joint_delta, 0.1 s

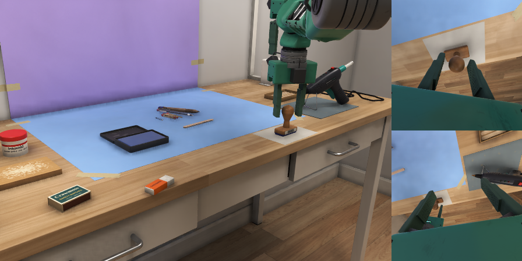R joints 0 10 4 98 121 146 121, 468 -237 955, 0 0 -100, 0 -100 0, 104. L joints -44 -6 30 64 146 106 162, 331 -85 810, 1 0 -100, -48 -88 0, 50. Torso joints 415. Camera -237 733 1092, 71 -63 -32, -66 -75 2

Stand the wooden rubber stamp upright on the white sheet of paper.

L500479535530470562469529
